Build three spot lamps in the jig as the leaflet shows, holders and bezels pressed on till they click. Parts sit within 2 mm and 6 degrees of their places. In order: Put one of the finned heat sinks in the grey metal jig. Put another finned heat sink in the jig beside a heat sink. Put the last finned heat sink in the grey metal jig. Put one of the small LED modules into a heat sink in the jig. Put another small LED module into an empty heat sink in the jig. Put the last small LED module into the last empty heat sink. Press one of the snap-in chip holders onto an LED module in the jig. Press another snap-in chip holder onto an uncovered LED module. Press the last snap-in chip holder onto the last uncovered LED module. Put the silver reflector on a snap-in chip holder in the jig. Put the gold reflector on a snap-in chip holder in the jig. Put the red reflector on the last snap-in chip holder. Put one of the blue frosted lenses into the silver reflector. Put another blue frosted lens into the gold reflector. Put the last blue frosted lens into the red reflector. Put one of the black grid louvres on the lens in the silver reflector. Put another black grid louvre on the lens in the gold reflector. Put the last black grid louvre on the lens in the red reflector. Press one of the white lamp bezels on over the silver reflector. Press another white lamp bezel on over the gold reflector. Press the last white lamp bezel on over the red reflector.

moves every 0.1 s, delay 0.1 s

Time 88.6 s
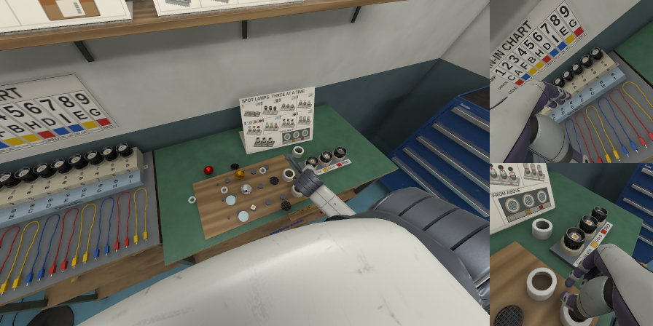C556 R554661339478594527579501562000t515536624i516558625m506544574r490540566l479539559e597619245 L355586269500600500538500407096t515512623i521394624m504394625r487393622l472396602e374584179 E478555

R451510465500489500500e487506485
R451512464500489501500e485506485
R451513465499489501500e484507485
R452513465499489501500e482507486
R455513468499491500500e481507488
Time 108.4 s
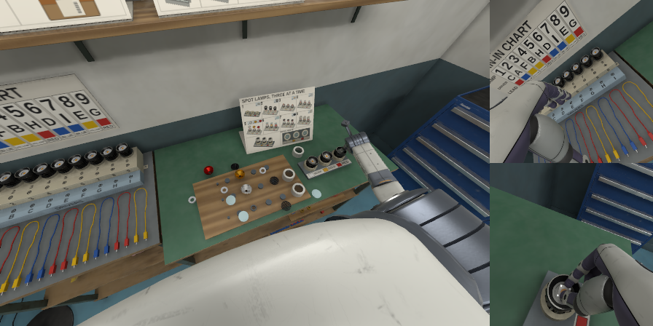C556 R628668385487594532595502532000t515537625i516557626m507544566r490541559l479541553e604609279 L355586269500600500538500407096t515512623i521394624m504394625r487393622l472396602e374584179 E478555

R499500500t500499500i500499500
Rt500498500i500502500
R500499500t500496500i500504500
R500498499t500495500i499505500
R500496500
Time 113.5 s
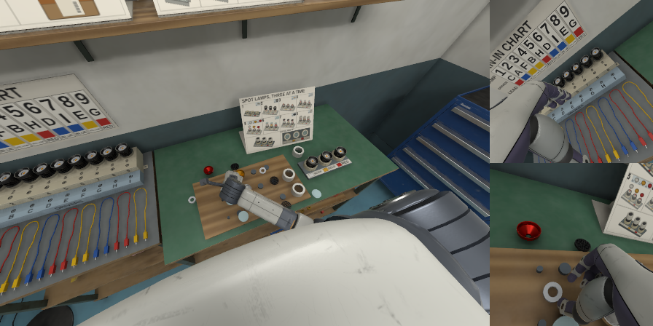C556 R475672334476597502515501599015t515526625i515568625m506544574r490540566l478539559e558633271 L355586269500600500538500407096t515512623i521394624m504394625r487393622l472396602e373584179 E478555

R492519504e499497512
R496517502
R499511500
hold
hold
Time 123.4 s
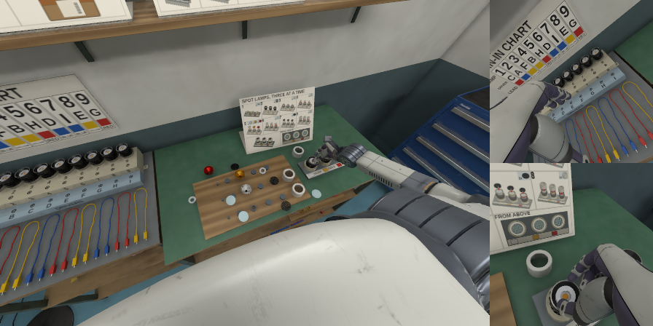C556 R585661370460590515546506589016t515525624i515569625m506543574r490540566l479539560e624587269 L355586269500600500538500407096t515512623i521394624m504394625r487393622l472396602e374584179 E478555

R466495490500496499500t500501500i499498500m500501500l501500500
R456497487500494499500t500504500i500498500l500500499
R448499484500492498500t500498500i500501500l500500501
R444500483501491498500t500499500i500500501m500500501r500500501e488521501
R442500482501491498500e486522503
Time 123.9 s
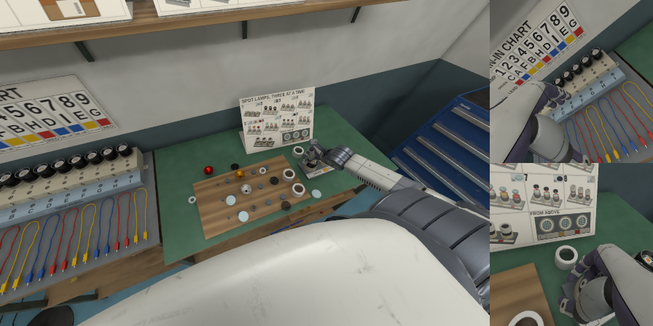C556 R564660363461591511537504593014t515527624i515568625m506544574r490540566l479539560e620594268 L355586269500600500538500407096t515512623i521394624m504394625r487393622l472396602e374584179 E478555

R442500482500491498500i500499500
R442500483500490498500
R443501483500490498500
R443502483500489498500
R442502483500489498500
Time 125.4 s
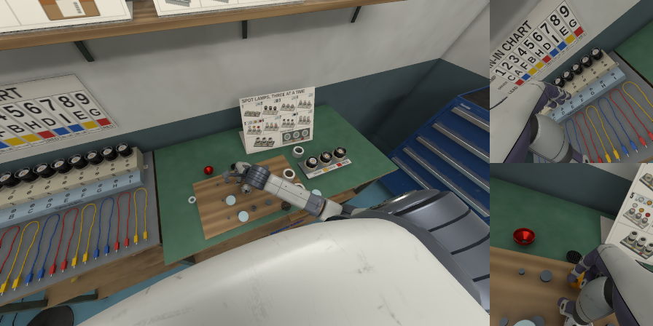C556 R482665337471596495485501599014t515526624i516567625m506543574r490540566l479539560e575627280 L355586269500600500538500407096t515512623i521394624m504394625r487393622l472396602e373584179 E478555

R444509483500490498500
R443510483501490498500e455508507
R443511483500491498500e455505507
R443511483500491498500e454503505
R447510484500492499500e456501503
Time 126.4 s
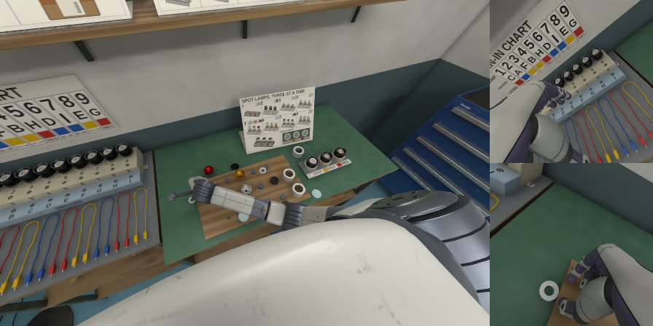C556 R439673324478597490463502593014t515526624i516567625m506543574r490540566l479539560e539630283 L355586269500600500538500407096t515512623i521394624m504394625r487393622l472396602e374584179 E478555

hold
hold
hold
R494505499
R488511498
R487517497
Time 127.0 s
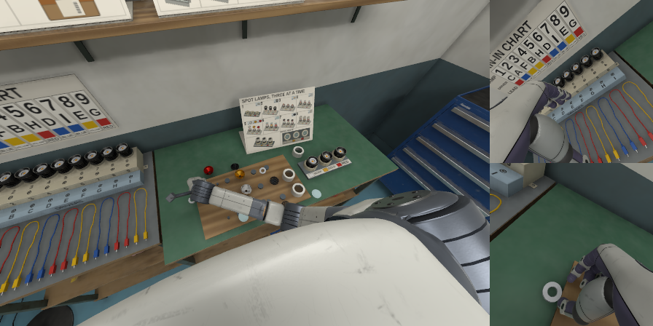C556 R438674324478597490463502593014t515526624i516567625m506543574r490540566l479539560e539630283 L355586269500600500538500407096t515512623i521394624m504394625r487393622l472396602e373584179 E478555

R490519498
R496516499
R498511499
hold
R500502500
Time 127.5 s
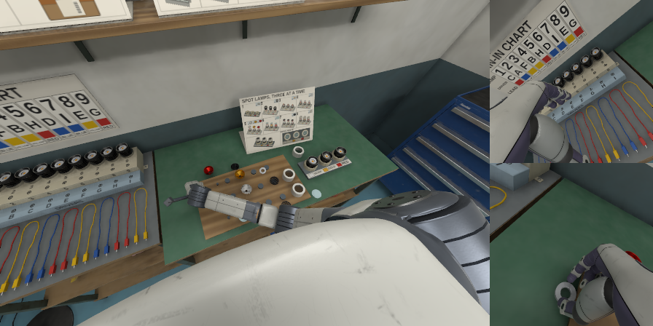C556 R434681323478597490463502593014t515526624i516567625m506543574r490540566l479539560e535630281 L355586269500600500538500407096t515512623i521394624m504394625r487393622l472396602e374584179 E478555

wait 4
R500501500
hold
hold
hold
Rt500504500i500495500
hold
Rt500504500i499500500
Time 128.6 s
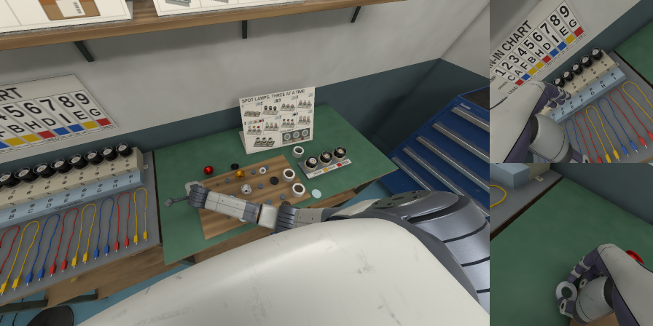C556 R434682323478597490463502593012t515527624i515566626m506543574r490540566l479539560e534630281 L355586269500600500538500407096t515512623i521394624m504394625r487393622l472396602e373584179 E478555

Rt500505500
hold
Rt500505500
R500502501t499506500
hold
Rt500503499i501497499l500500499
Rt500507497i501493498m500500498r500500498l500500498
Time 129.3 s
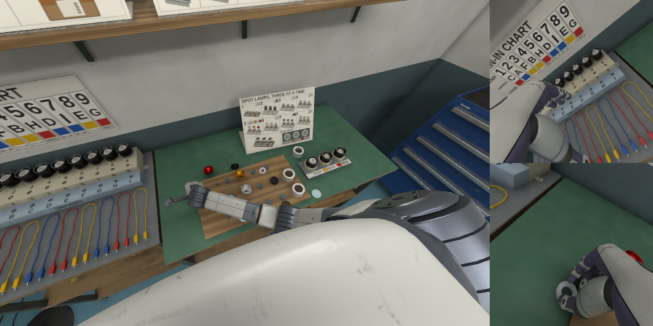C556 R434681323478597489463502593008t515531626i515567626m506544574r490540566l479539560e534630282 L355586269500600500538500407096t515512623i521394624m504394625r487393622l472396602e373584179 E478555

Rt501509497i501492498m500500497r500500497l501500497
Rm500500497
Rm500500497r500500497l501501497
Rm500500497r500500497
Rm500500497l500500498
Rm500500497r500500497l500500498
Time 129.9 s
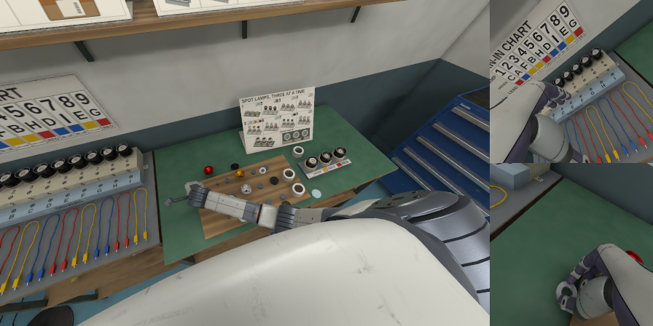C556 R434681323478597490463502593008t515531625i516564625m506544570r491540562l479540556e534630282 L355586269500600500538500407096t515512623i521394624m504394625r487393622l472396602e373584179 E478555

hold
Rm500500497r499501498l500501498
R501499501
R502494501
R505487502t500508498i500495499r500501499l500501499
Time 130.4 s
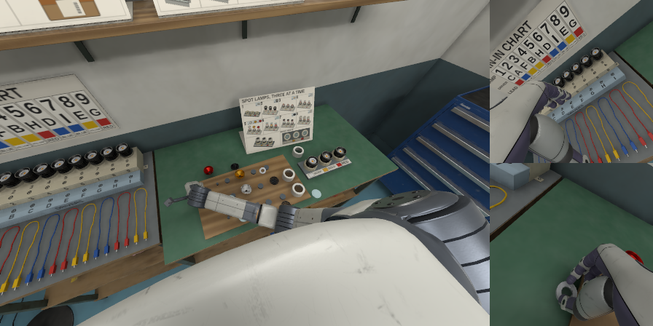C556 R434681323478597490463502593007t515531625i516564625m506544566r490541559l479540553e534630281 L355586269500600500538500407096t515512623i521394624m504394625r487393622l472396602e373584179 E478555

R511481504501502500500t500506498i500496499l500501500
R525481508501504500500m500500501r500501501l500500501
R539483512500506501500t500501500m500500502l501499502e534503503
R552487517500507500500r500500502e543502503
R547491515500507500500t499500501i500499501m500500509r500498507l500498506e538500502
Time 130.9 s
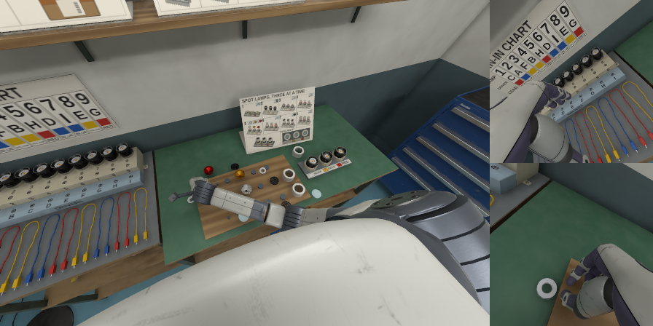C556 R442674326477597491467501594000t516538623i516561624m506544566r490542559l478541554e542631282 L355586269500600500538500407096t515512623i521394624m504394625r487393622l472396602e374584179 E478555

R528496508t499501501m500500508e522499499
Rt499502501i500498501
Rt500503500i500496500
R499500500t500504500i500495500
Rt500501500i500498500
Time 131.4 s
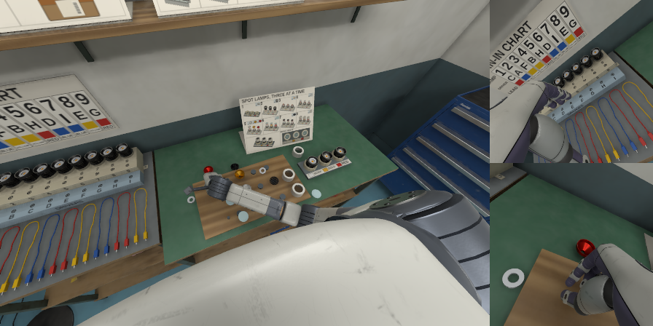C556 R455672330477597493473501596000t515540624i516558626m506544574r490540566l478539559e552631282 L355586269500600500538500407096t515512623i521394624m504394625r487393622l472396602e374584179 E478555

R496500499500498500500t500486500i499510500
R489500497500496500500
R479500494500492500500
R472500492500488500500 L499500500
R469502492500485500500
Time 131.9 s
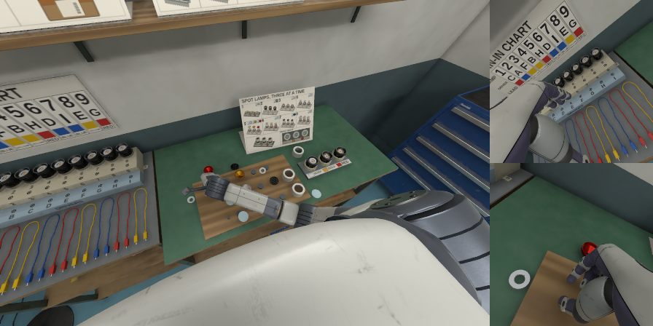C556 R451672328477597492468501595012t515528624i515566626m506544574r490540566l478539559e549630283 L355586269500600500538500407096t515512623i521394624m504394625r487393622l472396602e373584179 E478555

R470504492500485500500
R475504493499488500500
R480503495499491500500
R488502497500495500500
R494501499
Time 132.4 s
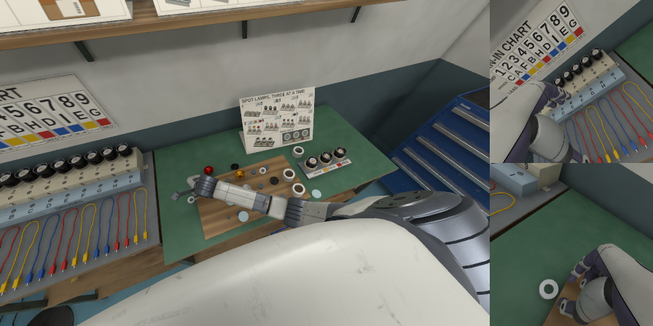C556 R438673325480597486449502586014t515526624i515567626m506544574r490540566l478539559e541628288 L355586269500600500538500407096t515512623i521394624m504394625r487393622l472396602e373584179 E478555

hold
hold
R495506498
R490512496
R488518495
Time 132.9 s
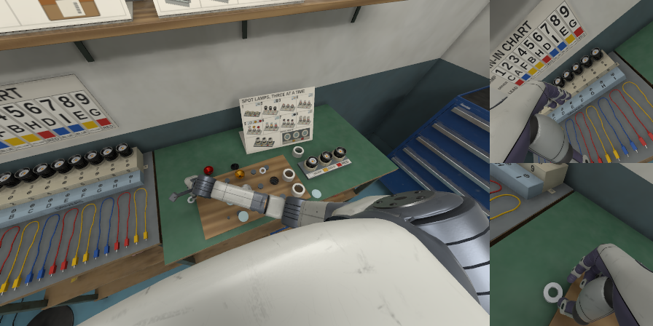C556 R436674324480597487448501585014t515526624i515567626m506544574r490540566l478539559e540628288 L355586269500600500538500407096t515512623i521394624m504394625r487393622l472396602e373584179 E478555

R491519497
R496516498e495499500
R499511499
hold
hold
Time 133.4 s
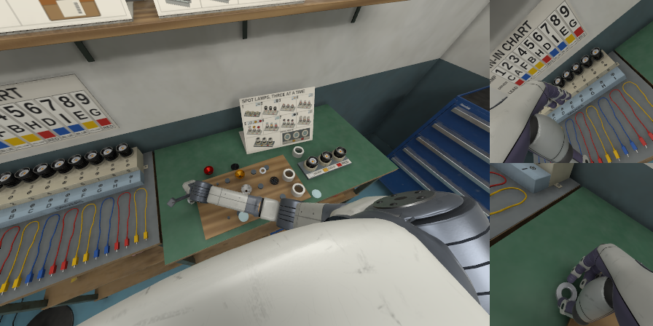C556 R433681323480597486448501585014t515526624i515567626m506544574r490540566l478539559e536628287 L355586269500600500538500407096t515512623i521394624m504394625r487393622l472396602e374584179 E478555

hold
hold
Rt500505500i500494500
hold
R500501500t500505500i500499500
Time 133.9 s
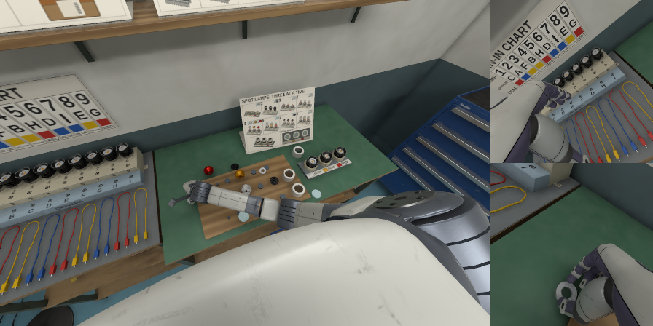C556 R433682323480597487448501585011t515528624i515565626m506544574r490540566l478539559e536628287 L355586269500600500538500407096t515512623i521394624m504394625r487393622l472396602e374584179 E478555

Rt500505500
Rt500502500
Rt500504499i501493499m500500499r500500499
Rt500506498i501489498m500500497r500500497l501501497
hold
Rm500500497r500500497
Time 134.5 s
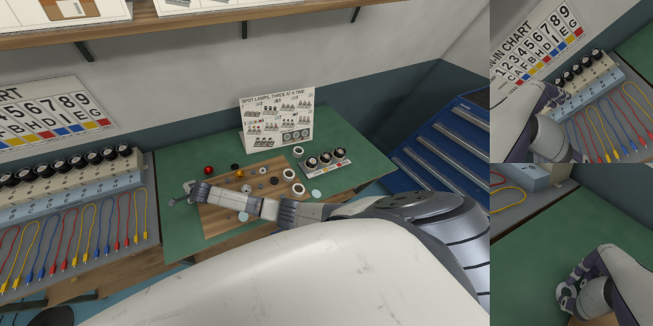C556 R433682323480597487448501585007t515530625i515562626m506544572r490540564l479539558e536628287 L355586269500600500538500407096t515512623i521394624m504394625r487393622l472396602e373584179 E478555

R500502500m500500497r500500497l500500498
Rm500500497l500500498
Rm500500497r500500497l500501498
hold
Rm500500497r500501498l500501498
R500499500
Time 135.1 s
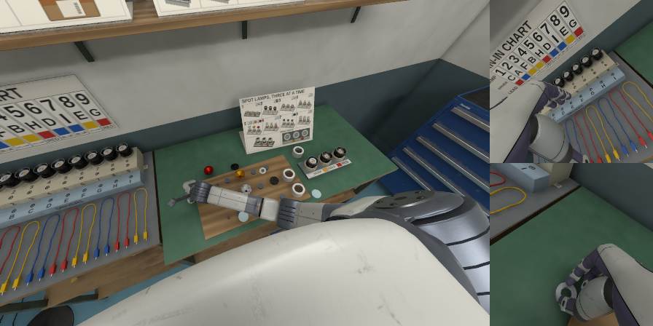C556 R433682323480597487448501585008t515530625i515561626m507544567r490540559l478541554e536628287 L355586269500600500538500407096t515512623i521394624m504394625r487393622l472396602e373584179 E478555

R500497500
R500493500i501494498m500500499r500501499
R501489500t501504499i501496499r500501500
R507485502500501500500m500500501r500501501l501500501
R516484505500503500500m500500502
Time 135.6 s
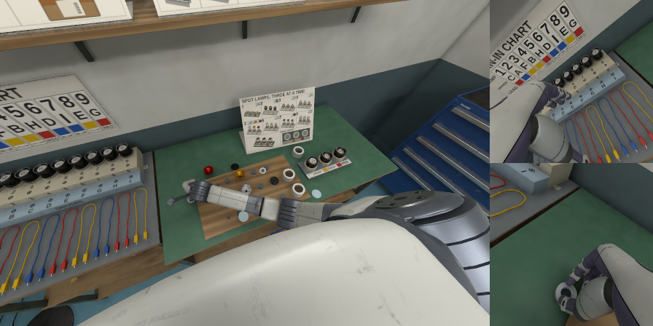C556 R433679323480597487448501585008t515530625i516561626m507544565r490541558l478541553e536628287 L355586269500600500538500407096t515512623i521394624m504394625r487393622l472396602e374584179 E478555

R531485510500505500500r500500501l500499501
R543488514500507500500
R553489517500509500500
R557490517500510500500e547499499
R559490518500511500500
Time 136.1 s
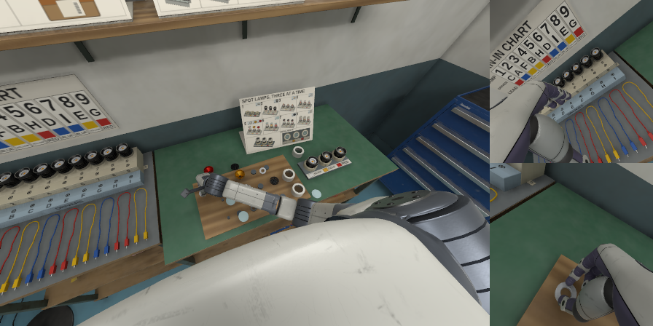C556 R450672329479597489457501590008t515530625i516561626m507544567r490542560l478540554e549629286 L355586269500600500538500407096t515512623i521394624m504394625r487393622l472396602e374584179 E478555

R559490519500511500500t500505498i500495498
R558491518499511500500t500506498i500494498
R558490518499512499500t500507498i501493498m500500499r500500499l501501499
R559490518500512499500i501494498e542489495
R558490518500513500500i501493498e541487495
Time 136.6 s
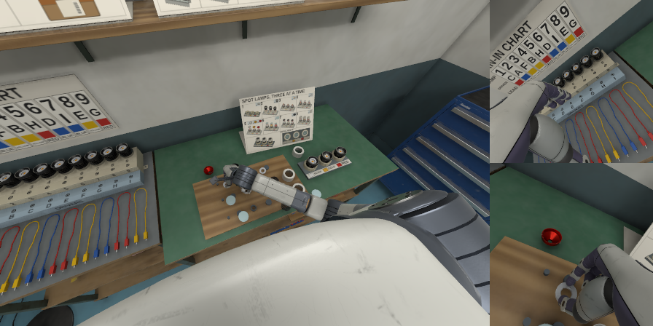C556 R478667338477597493475501597008t515530624i516561626m507544567r490541559l479541553e571627284 L355586269500600500538500407096t515512623i521394624m504394625r487393622l472396602e374584179 E478555

R559491519500513500500m500500499r499501499l500500499e541485494
R558491518500513500500t500505499i500495499e538484492
R559492518500513499500i500496499m499500500r500500501l500500501e537482492
R559493518500514499500m500500501e535481492
R559493519500514499500m500500502l500499502
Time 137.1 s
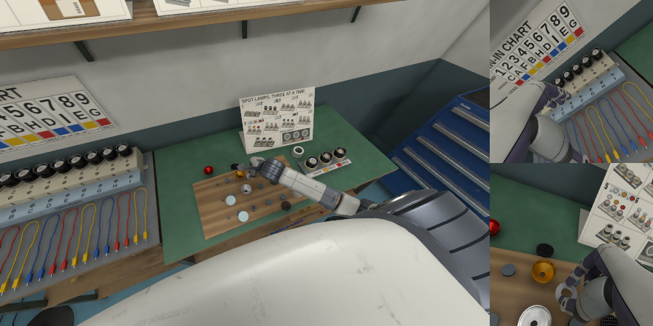C556 R506663347476597498496501600008t515530624i515561626m506544566r490542559l478541553e590619281 L355586269500600500538500407096t515512623i521394624m504394625r487393622l472396602e373584179 E478555

R558493519500513500500r500500501
R559493519500513500500
R558494518500513500500
R559495518500514499500e527476493
R559496519500514499500e525475494
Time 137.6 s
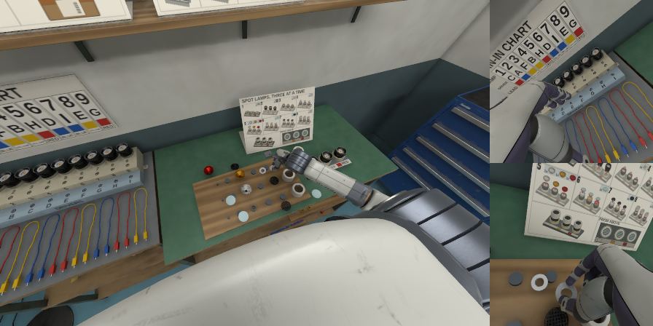C556 R535660356476597503518502598008t515530624i515562626m507544567r490542560l478540555e605609277 L355586269500600500538500407096t515512623i521394624m504394625r487393622l472396602e373584179 E478555

R559496519500513500500e522476495
R559497519500513500500e520478494
R559497518501513499500e518479495
R558497518501512499500
R559498518500512499500
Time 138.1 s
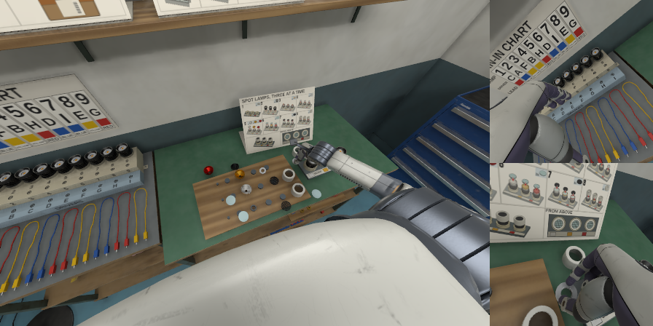C556 R563658365478597509539501592008t515530624i515562626m507544567r490542560l478540555e616598274 L355586269500600500538500407096t515512623i521394624m504394625r487393622l472396602e373584179 E478555

R559498519500512500500
R559499519500511500500
R559499519500511500500e508485502
R556499518500509499500e507485504
R550499516500508499500e505488505
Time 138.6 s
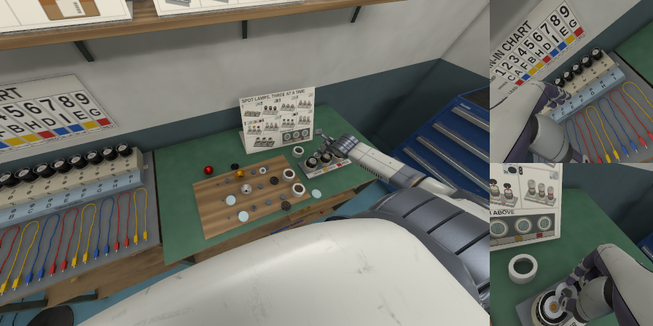C556 R591658374479597512556501583008t515530624i515562626m507544567r490542560l478540555e621590274 L355586269500600500538500407096t515512623i521394624m504394625r487393622l472396602e373584179 E478555

R539499512500506499500e502493504
R527499508501505500500e501496503
R514499505e501497501
Re500500501
hold
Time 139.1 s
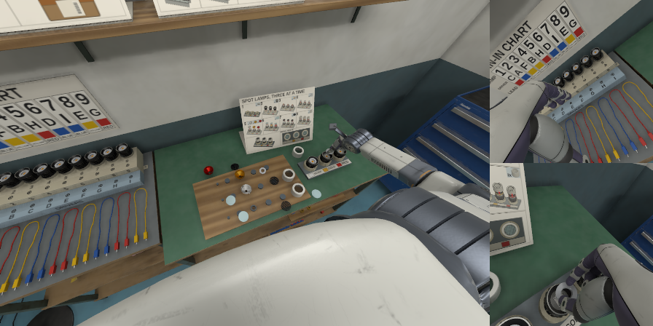C556 R605657379480597514562501579008t515530624i515562626m507544567r490542560l478540555e622586276 L355586269500600500538500407096t515512623i521394624m504394625r487393622l472396602e373584179 E478555

hold
R501500499502505502500
R501501498504510505500
R502501497505513507500
R501501497505512507500
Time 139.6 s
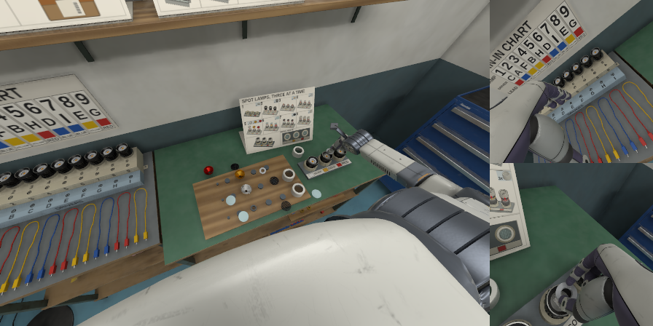C556 R606658379477595520570501572008t515530624i515562626m507544567r490542560l478540555e621590273 L355586269500600500538500407096t515512623i521394624m504394625r487393622l472396602e373584179 E478555

R501500499504508505500
hold
hold
hold
R500509500500500502500
R501517500500500503500
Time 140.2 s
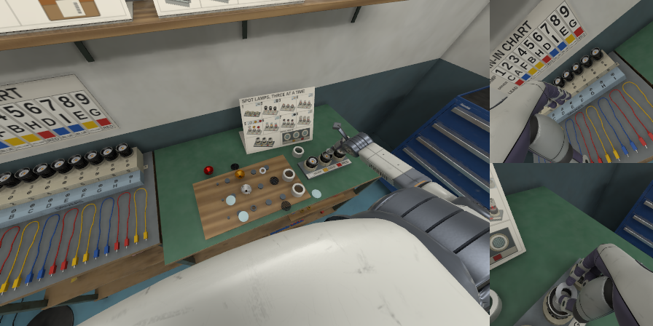C556 R606658379475593525574502567008t515530624i515562626m507544567r490542560l478540555e620593271 L355586269500600500538500407096t515512623i521394624m504394625r487393622l472396602e374584179 E478555

R501522500500500503500
R501519500
R500517500
R499515500
R499514501
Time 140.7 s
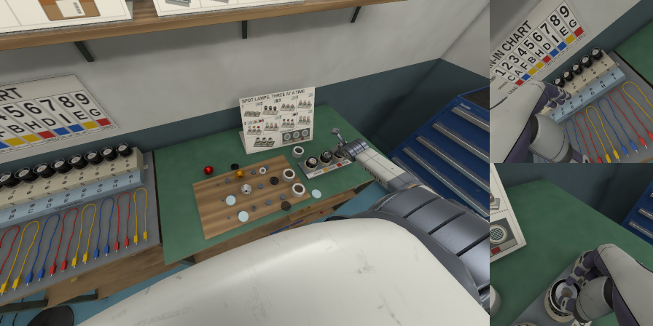C556 R606666379472592525574504567008t515530624i515562626m507544567r490542560l478540555e617597271 L355586269500600500538500407096t515512623i521394624m504394625r487393622l472396602e373584179 E478555

R498515500
R498515500
Ri501496499
R499510500t501507499i501495499
R499506500t501508499m500500499r500500499l501501499
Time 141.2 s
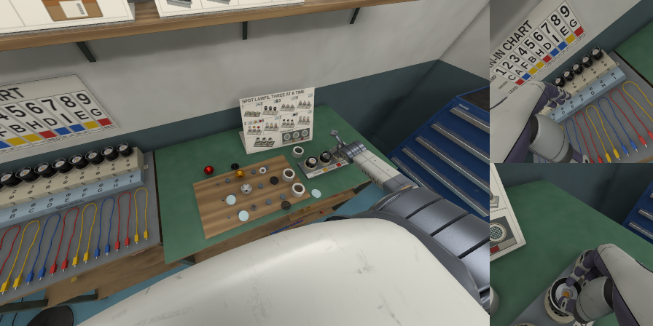C555 R607667380472592527574503567009t514528624i516560625m507544568r490542560l478540555e616599273 L355587269500600500538500407096t515512623i521394624m504394625r487393622l472396602e374584180 E478555

R499502500t501509498i501494498m500500498r500500498e504495501
R499499500l500501498e504494501
R499498500m500500498
Rr500501499
hold
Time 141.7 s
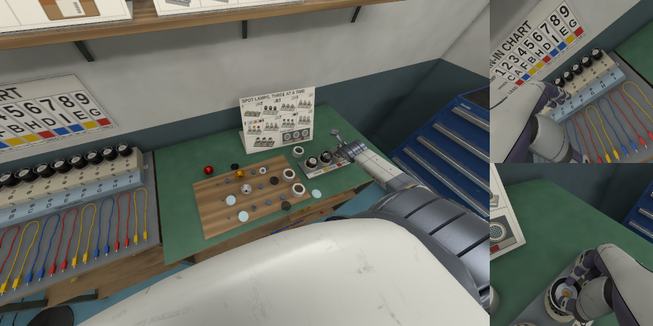C556 R606667379472593525574504567008t515529625i516561625m507544565r490542558l478541553e617597271 L355586269500600500538500407096t515512623i521394624m504394625r487393622l472396602e373584179 E478555

hold
Rt501506499i500496499
Rt501505499m500500502r500499501l501500501
Rr500499502l501499501
R501499499m500500502l501499502
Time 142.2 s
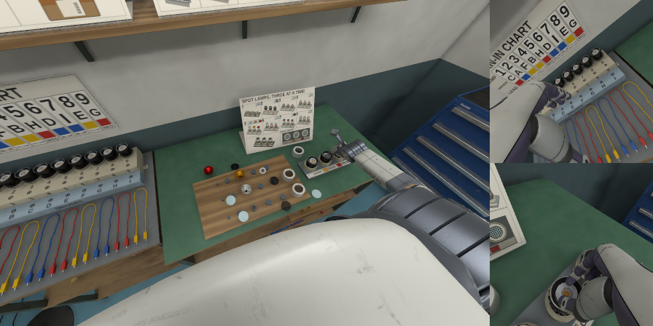C556 R606667379472593525574504567008t515530625i516561625m507544566r490542558l479541553e617597271 L355586269500600500538500407096t515512623i521394624m504394625r487393622l472396602e373584179 E478555

Rm500500502
hold
hold
R500499500r500500501
R500498500t500502499i500499499m500500502r500499502l500500501
R500497500t500498500i500504500r500498503l500500503
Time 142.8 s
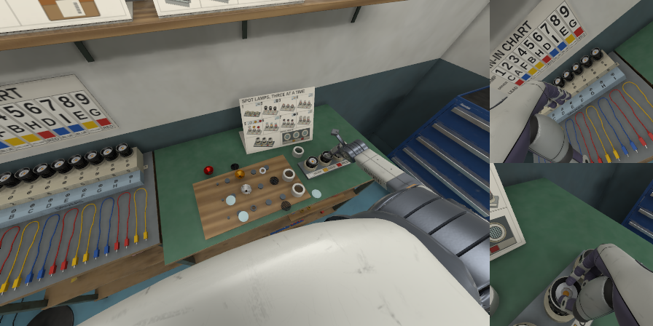C556 R606666378472592525574504567008t515530625i515561625m507544568r490542560l479540555e617597271 L355586269500600500538500407096t515512623i521394624m504394625r487393622l472396602e373584179 E478555

R500496500t500495500i500507500m499501504r500499505
R500493500l500500503
R500491500m500500502
R500490500m500500502
R500491500l500499501
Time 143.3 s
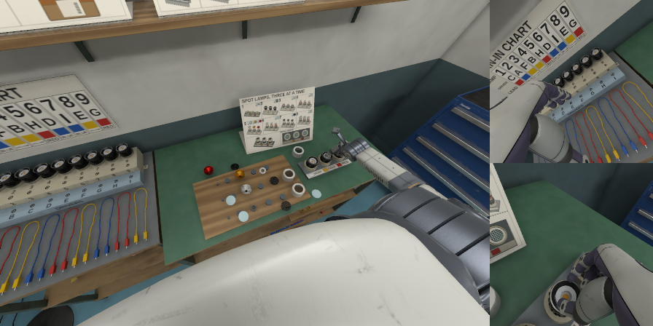C556 R606663379472593525574504567016t515525624i516568625m506545572r490540566l479540559e619595271 L355586269500600500538500407096t515512623i521394624m504394625r487393622l472396602e374584179 E478555

R500494500m500499501
R500497500m500499501
hold
hold
hold
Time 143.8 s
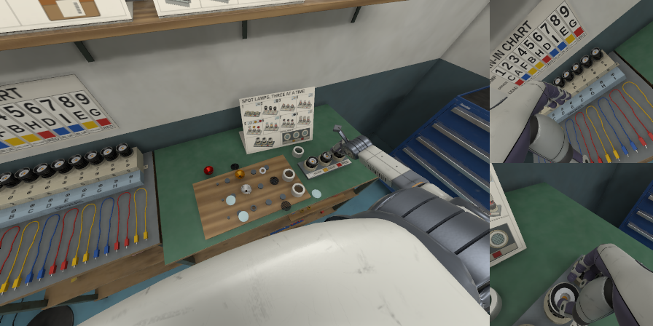C556 R606661379472592525574504567016t515525624i516569625m506544574r490540566l478539560e619594271 L355586269500600500538500407096t515512623i521394624m504394625r487393622l472396602e374584179 E478555

R491498498500497499500t501503499i500498499
R481496496500494498500t501508499i501494499m500500497r500500498l500500498
R466495494499490497500t500502500i500499500m500500499r499500500l501500500
R457497492499487496500t500504499i500497499m500500498r500500498l501500499e500500502
R449499491499484495500t500496501i499502501m500500502r500500501l500500501e499500504
R448500490500482494500e498501506
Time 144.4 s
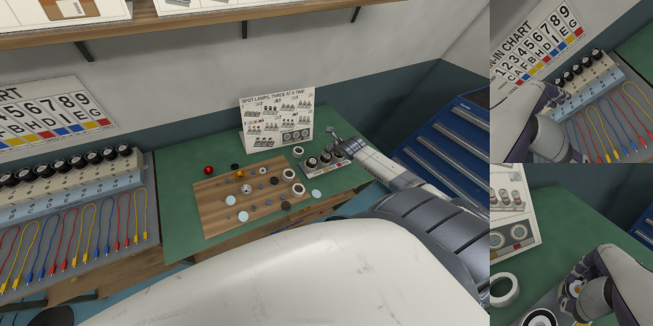C556 R595660377473594522566502575009t515530624i516565625m506544572r490540565l479539559e619594271 L355586269500600500538500407096t515512623i521394624m504394625r487393622l472396602e373584179 E478555

R448501491500481494500l500500501
R450502491499480494500
R451503491499481494500
R452504491499481494500
R452506491499481494500
